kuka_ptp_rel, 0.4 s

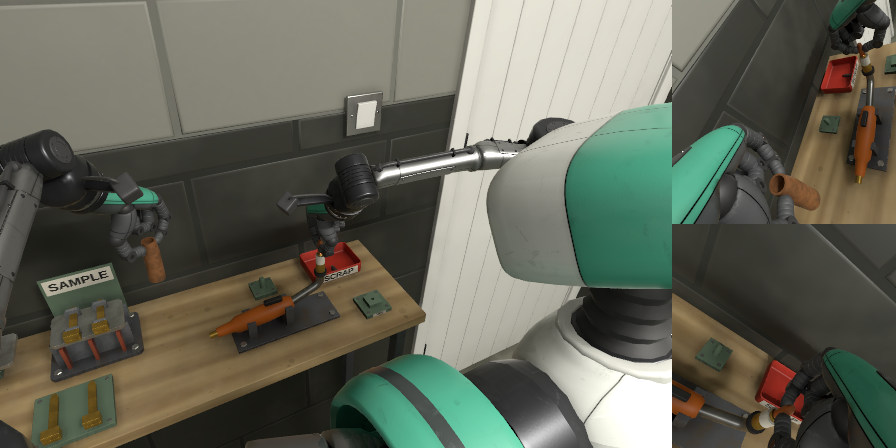R joints 113 14 -95 96 67 -85 89, 517 65 151, -1 1 -100, 100 -9 -1, 0, tips 18 36 106, 19 56 108, 7 45 63, -10 42 57, -22 41 51. L joints -49 108 75 87 118 -74 -31, 528 351 242, 0 0 -100, -70 72 0, 8, tips 15 -31 108, 18 -64 110, 6 -45 63, -10 -43 56, -22 -42 51. Torso joints 227. Base. Camera -53 342 639, 73 -39 -56, -47 -88 1

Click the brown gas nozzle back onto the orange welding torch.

R: PTP_REL {A1 -1.04, A2 -18.43, A3 -1.42, A4 -27.29, A5 11.34, A6 -23.90, A7 35.33}
R: SET_index({index_x -0.1, index_y -1.6, index_z -0.2})
L: PTP_REL {A1 0.00, A2 0.08, A3 0.00, A4 -0.05, A5 0.00, A6 0.00, A7 0.02}
L: GRIP(0.0)
